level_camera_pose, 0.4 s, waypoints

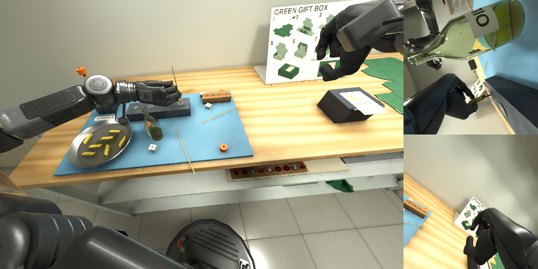R 235 143 280, 12 89 44, 1 -45 89, 5, tips 17 32 106, 18 62 108, 6 43 74, -10 40 66, -22 39 59. L -108 291 424, 55 34 77, -82 4 57, 2, tips 15 -34 125, 16 -57 125, 6 -44 73, -9 -41 64, -21 -39 58. Base. Head 20 43. Camera 397, -4 79 62, 100 6 0
R559536320512589544501455589005t500500500i500500500m500500500r500500500l500500500 L473573356555534577418504557002t500500500i500500500m500500500r500500500l500500500 B500500500 E500500

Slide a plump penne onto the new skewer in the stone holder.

L473576356554538575418504557000t500497499i500502499l499500501
